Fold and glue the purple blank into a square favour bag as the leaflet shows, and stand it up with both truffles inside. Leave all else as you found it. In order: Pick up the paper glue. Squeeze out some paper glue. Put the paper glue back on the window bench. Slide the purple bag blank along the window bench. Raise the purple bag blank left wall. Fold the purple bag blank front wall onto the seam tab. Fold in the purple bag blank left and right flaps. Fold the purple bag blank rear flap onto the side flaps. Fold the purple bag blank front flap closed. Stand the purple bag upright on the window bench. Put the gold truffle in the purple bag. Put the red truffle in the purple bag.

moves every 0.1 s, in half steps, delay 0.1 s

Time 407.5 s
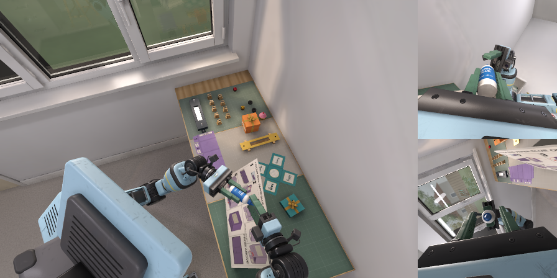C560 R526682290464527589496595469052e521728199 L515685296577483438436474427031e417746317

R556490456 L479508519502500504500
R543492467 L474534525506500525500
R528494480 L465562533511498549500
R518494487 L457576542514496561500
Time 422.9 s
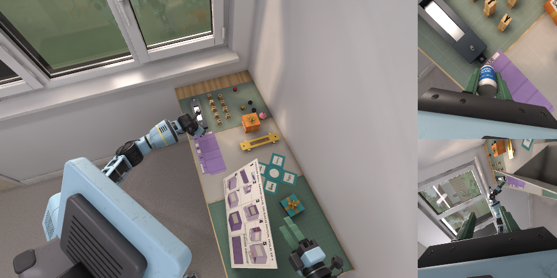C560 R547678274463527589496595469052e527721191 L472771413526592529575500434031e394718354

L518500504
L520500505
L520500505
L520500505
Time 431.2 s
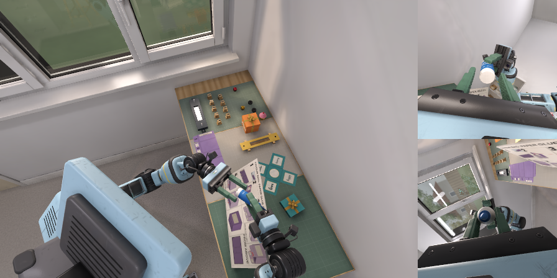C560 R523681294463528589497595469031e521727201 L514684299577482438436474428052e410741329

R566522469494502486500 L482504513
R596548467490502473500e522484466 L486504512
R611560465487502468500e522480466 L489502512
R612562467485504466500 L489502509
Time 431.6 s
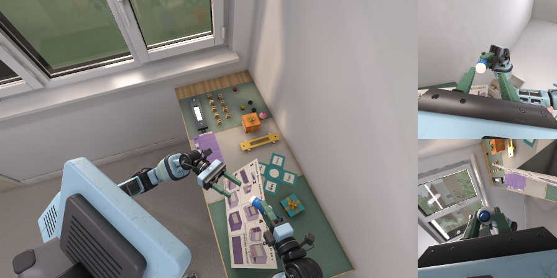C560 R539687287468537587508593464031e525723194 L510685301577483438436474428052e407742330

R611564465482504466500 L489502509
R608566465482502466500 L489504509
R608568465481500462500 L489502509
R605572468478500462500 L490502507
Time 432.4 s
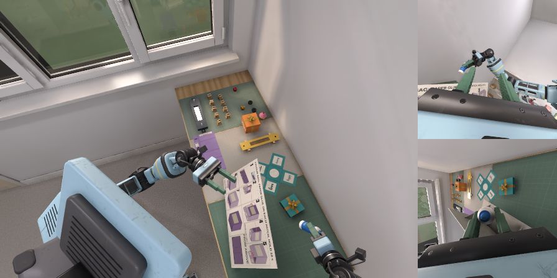C560 R586718272501572569553558438031e533710188 L505686305577482438436474428052e403742331

R593576475454494450500e506476531 L493502507
R579572476452492451500 L492502506
R558586480460494461500 L493500504
R538606489473496474500 L494500503
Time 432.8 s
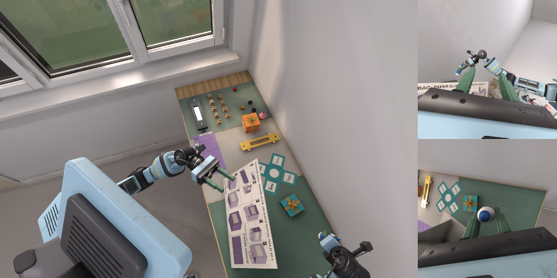C560 R606735266526587542569514429031e534706194 L504686306577482438436474428052e401742331

R518618498486498486500 L494502503
R504614504 L496502504
R497594506 L494500506
R497576506 L494500506
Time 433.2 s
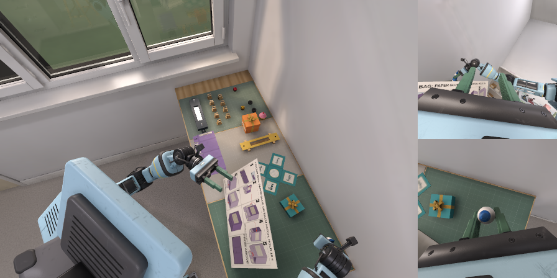C560 R610760265533588534570501428031e531712198 L503686307577482438436474428052e400743332

R499554504500498500500 L494500503
R499542501 L496502502
R500520500
R499506501
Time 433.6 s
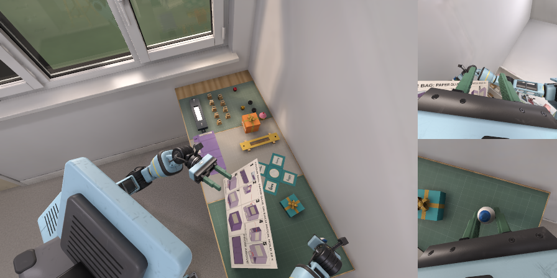C560 R610771266533588534570501429031e529714202 L502686308577482438436474428052e399743332

hold
R500500500
hold
R503502497
R504506496499502499500
R503510497
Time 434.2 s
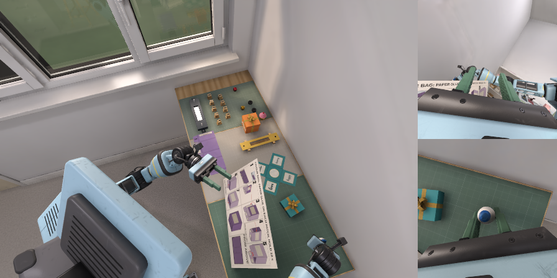C560 R610771265534588534570501429031e529714202 L502687308577482438436474428052e399743332

R499512499
R499512499
R500510500
R500500500
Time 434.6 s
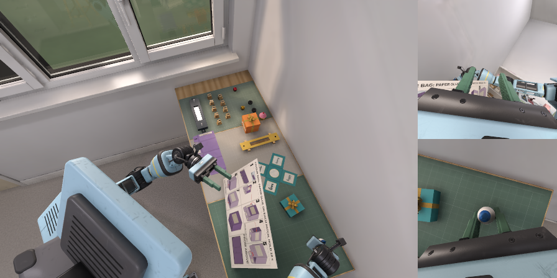C560 R610773265534588533570500428031e529714203 L502686308577482438436474428052e399743332

hold
hold
hold
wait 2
R500500500500500500521
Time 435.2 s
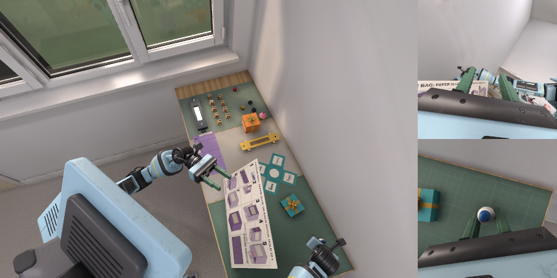C560 R610773265534588533570500428031e529714203 L502687308577482438436474428052e399743332

hold
hold
hold
hold
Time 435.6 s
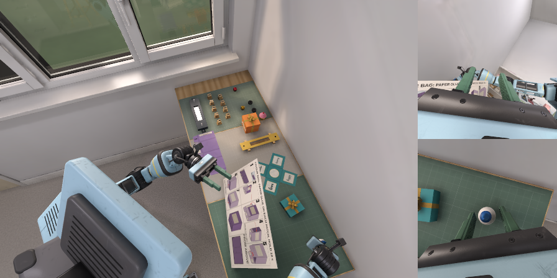C560 R610773265534588533570500428052e529714202 L502687308577482438436474428052e399743332

hold
R491472492 L505504489503502506460
R481446482 L511510480505506513460
R475426471 L515510470509508517460
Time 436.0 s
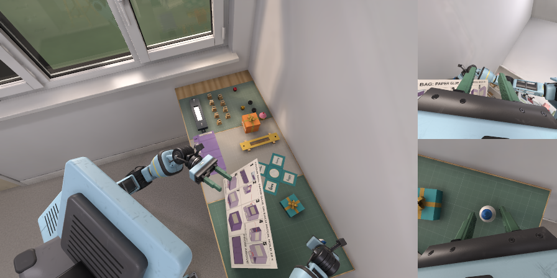C560 R608767263535588533570500428052e530716195 L503687306576487436435473429036e400741333

R473410471501500501500 L519516463510510521465
R474392475 L519516460510512524500
R475388476500500500500 L520520461512512525500
R471386486503498497500 L519522466513510527500
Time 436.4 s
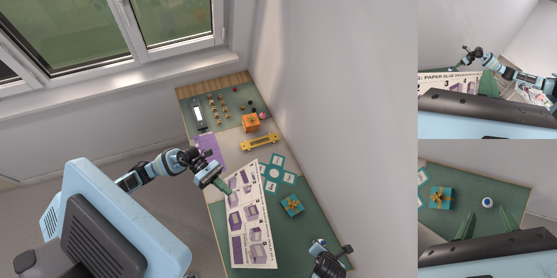C560 R602746257535588534570500428052e533713182 L507691297571505429434467432000e407735338

R460392504511490494500 L516522469515506528500
R447398524521480487500 L515522473515504528500
R433410544529472481500e492514465 L515524478516502527500
R422424558535468478500 L514526483516500527500
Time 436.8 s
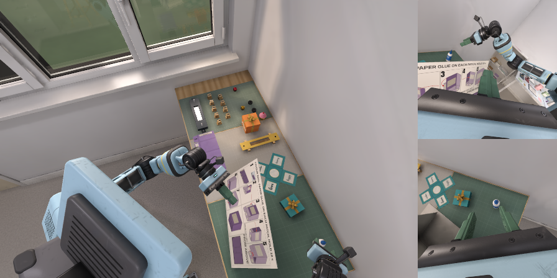C560 R591724262537578550579502438052e533712174 L511696291565527429439462430000e414727342

R414428564539464477500 L514524488517498525500
R408432558539464479500 L511524494517496525500
R402438550538466481500 L510522498517494525500
R396444542535468484500 L509522503519490524500
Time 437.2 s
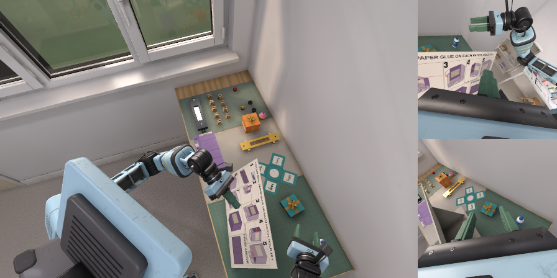C560 R571709275532554578592501461052e529718168 L513702289559548436449461424000e420719344

R390446533535468487500 L509522508520488522500
R386452526535468489500 L507520513519488521500
R382460522535470492500 L507518515519486521500
R379470519535472498500 L506516520519484521500
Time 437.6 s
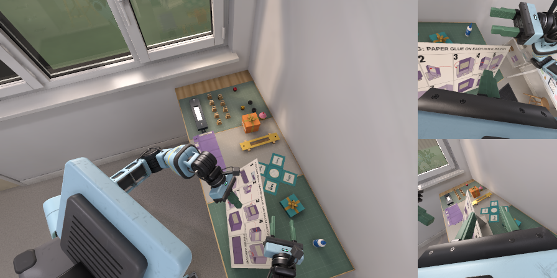C560 R546699281516529594599499484052e524725165 L515706292555566450462466414000e425712345

R379478514535472504500 L505514524519484518500
R377494510534474511500 L505512527520482517500
R381514508536478520500 L505508530519482515500
R391536506533484532500 L505504532520480514500
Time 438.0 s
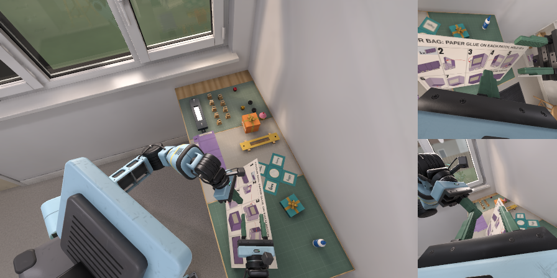C560 R519698284497503600600508503052e513737164 L516709297552579467478475406000e429705346

R410560505526492542500 L502504535519478512500
R425576503521500548500 L502502538520478511500
R438590498515506551500 L501500540520478511500
R447594491510512551500 L501498540519478510500
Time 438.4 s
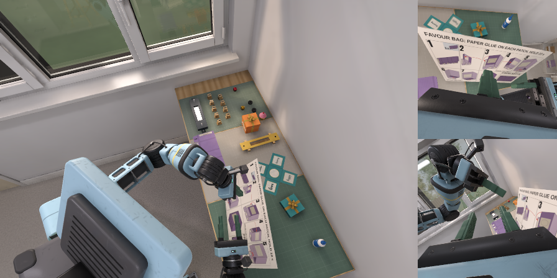C560 R502714285498485599591541508052e488753160 L517710306548587488496489401000e432698346

R453594483507516548500 L501498540519478510500
R461576482504516540500 L501500531516482510500
R481538490 L500498514507490504500
hold
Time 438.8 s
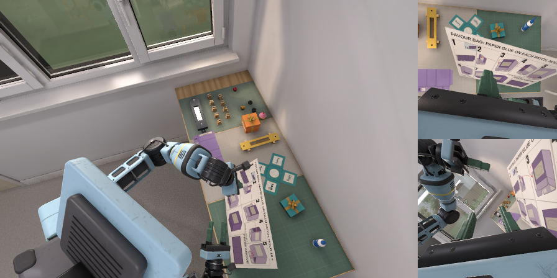C560 R494730282512483598578563502052e465757156 L517709312544590503509499400000e434694346

hold
hold
hold
hold
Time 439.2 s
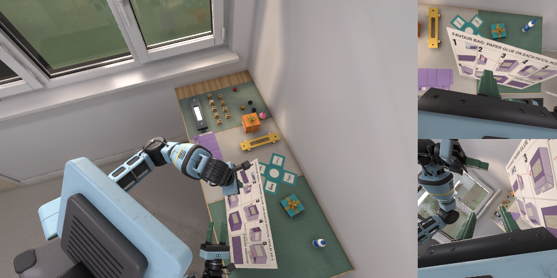C560 R495730282512483598578563502052e466757156 L517709312544590503509499400000e434694346

B500501500
B500503499
B500505498
B500506497
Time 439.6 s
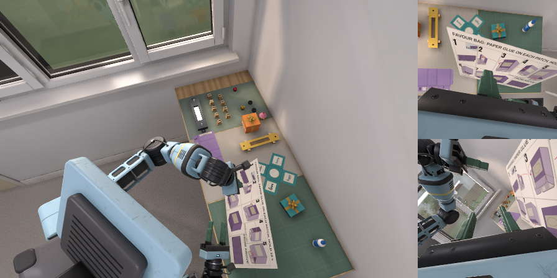C560 R494730283512483598578563501052e465757157 L517709312544590503509499400000e434694347

L499500501 B500508496
B500511495
B500513494
B499514494
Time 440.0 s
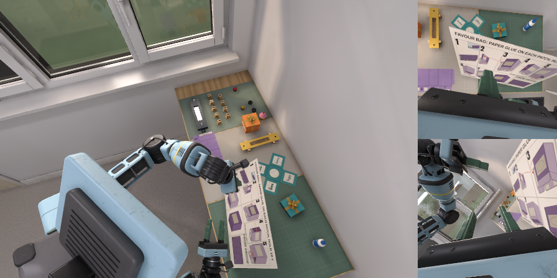C560 R492730285513483598578563500052e461757160 L516709314544590502507499400000e433694350

B499516493
B500518492
B500520491
B500522491
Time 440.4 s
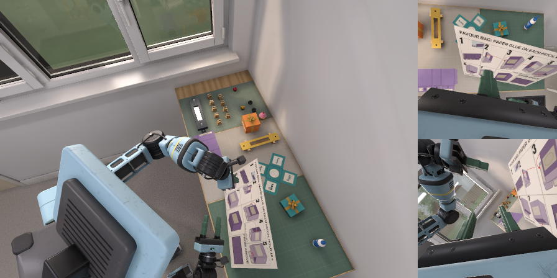C560 R489730289516483597578563498052e455757165 L513709318544590501505499400000e431694356

B499524490
B499525489
B500526489
B500528488
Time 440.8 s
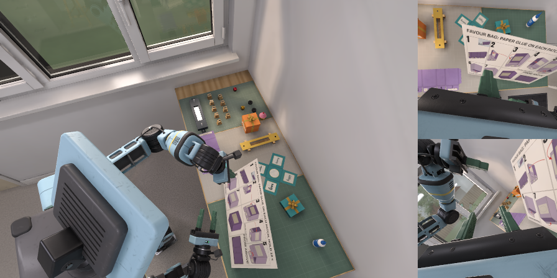C560 R484730295519483597578563496052e447757172 L509709324544590500502499400000e429694364

B500530487
B499531486
B499532486
L500500500 B500533486
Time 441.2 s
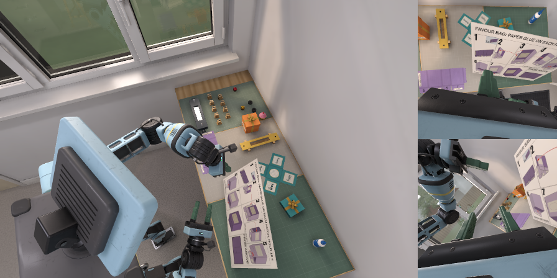C560 R479730303523483596577563493052e436757181 L505709330544590498497499400000e426694374

B500534485
B500535485
B499536484
B499537484
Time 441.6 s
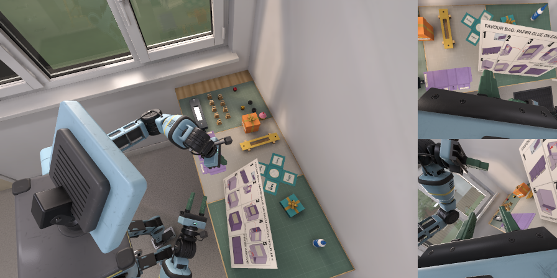C560 R474730313527483595577563489052e425757193 L501709338544590496493499400000e424694385

B500538484
B500539483
B500540483
B499540483
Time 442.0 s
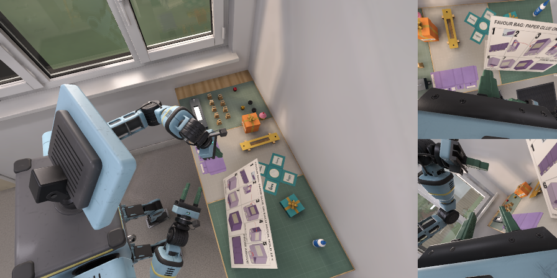C560 R469730323532483593576563485052e414757206 L497709348543590494488499401000e423694398

B499540483
B500540482
B500540482
B500540483
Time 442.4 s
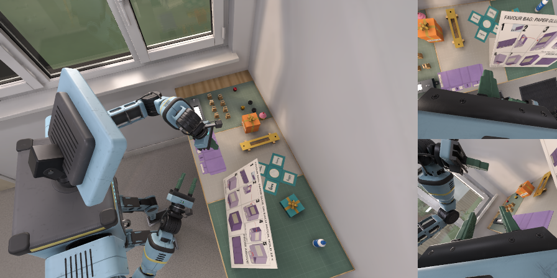C560 R463730334537483591575563481052e402757220 L493709357543590491482499402000e421694412

B499540483
B499540482
B500540482
B500540483
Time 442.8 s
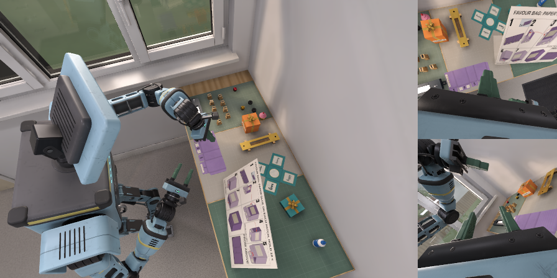C560 R458730345542483589574563477052e392757235 L489709367543590489477499403000e421694425

B500539483
B500539483
B499538484
B499537484
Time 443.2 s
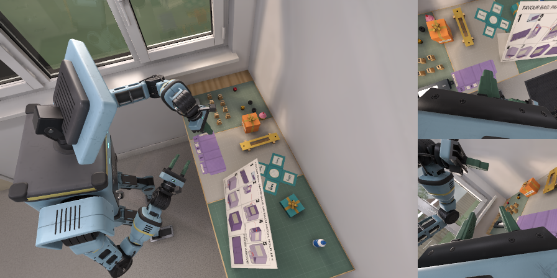C560 R455730357546483587573563473052e382757250 L487709377542590487472499404000e421694439

B500536484
B500536484
B499535485
B499534486
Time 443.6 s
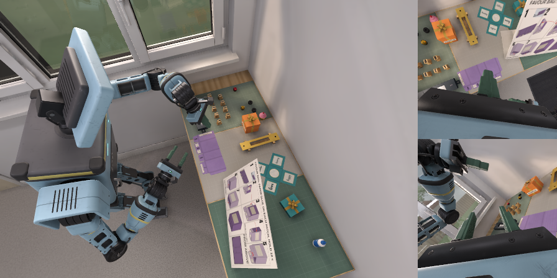C560 R452730367551483585572563470052e374757264 L485709386541590485468499405000e422694451

B500532486
B500531486
B500530487
B499528488
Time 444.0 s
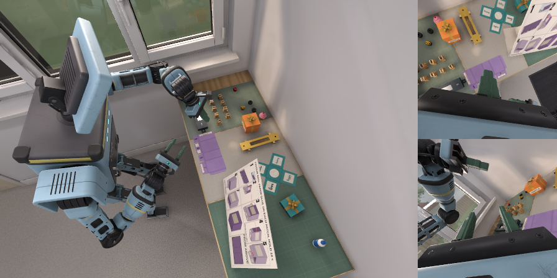C560 R450730377554483582570563467052e368757277 L483709394541590483464499407000e424694461

B499527488
B500525489
B500523490
B500522490
